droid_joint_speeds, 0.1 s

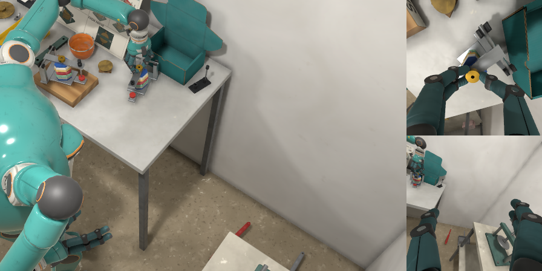R joints 168 65 74 144 -132 -115 -132, 155 -370 347, 90 42 -9, 40 -76 52, 126, tips 0 -75 146, 12 74 147, -12 74 147. L joints 75 78 -59 104 -88 89 57, 458 318 118, 1 -1 -100, 97 23 1, 16, tips 0 16 145, 12 -16 146, -12 -17 146. Torso joints 474. Base. Camera 143 -971 1629, 25 51 -83, 95 -31 10

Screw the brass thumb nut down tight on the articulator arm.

[-0.01, -0.01, 0.02, 0.01, 0.01, 0.00, 0.01, 0.00, 0.000, 0.000, 0.000, 0.000, 0.000, 0.000, 0.000, 0.000, 0.000, -0.01, -0.02, -0.01, -0.02, -0.02, -0.02, -0.01, 0.99, 0.000, 0.000, 0.000, 0.000, 0.000, 0.000, 0.000, 0.000, 0.000, -0.001, 0.000, 0.000, 0.00]
